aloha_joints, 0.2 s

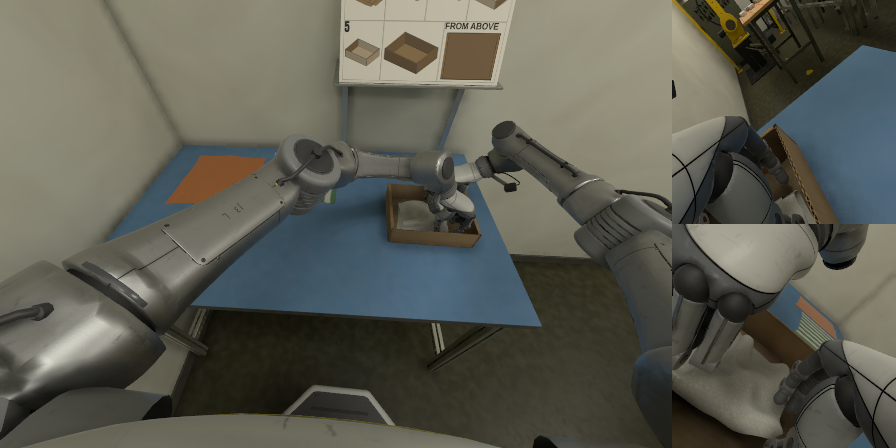R joints 59 45 -50 54 117 -74 -84, 733 -276 843, 6 18 -98, -1 98 18, 34, tips 14 25 134, 25 76 135, 6 76 135, -11 76 131. L joints 87 -2 -106 37 -39 39 122, 611 -280 845, 3 4 -100, 0 100 4, 20, tips 14 -26 134, 16 -76 135, 7 -47 80, -11 -43 71. Torso joints 720. Base. Head 5 50. Camera 134 4 1414, 64 6 -77, 9 -100 0
[1.518, -0.043, -1.842, 0.638, -0.676, 0.686, 2.131, 0.19, 0.014, -0.026, 0.134, 0.016, -0.076, 0.135, 0.007, -0.047, 0.080, -0.011, -0.043, 0.071, 1.026, 0.777, -0.872, 0.934, 2.039, -1.288, -1.470, 0.33, 0.014, 0.025, 0.134, 0.025, 0.076, 0.135, 0.006, 0.076, 0.135, -0.011, 0.076, 0.131, 0.720, 0.000, 0.000, 0.000, 0.086, 0.871]

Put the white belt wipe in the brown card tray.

[1.582, 0.027, -1.840, 0.767, -0.695, 0.642, 2.239, 0.19, 0.015, -0.025, 0.134, 0.016, -0.076, 0.135, 0.007, -0.047, 0.080, -0.011, -0.043, 0.071, 1.030, 0.795, -0.868, 0.966, 2.040, -1.291, -1.445, 0.33, 0.014, 0.025, 0.134, 0.025, 0.076, 0.135, 0.006, 0.076, 0.135, -0.011, 0.076, 0.131, 0.721, 0.000, 0.000, 0.000, 0.087, 0.871]
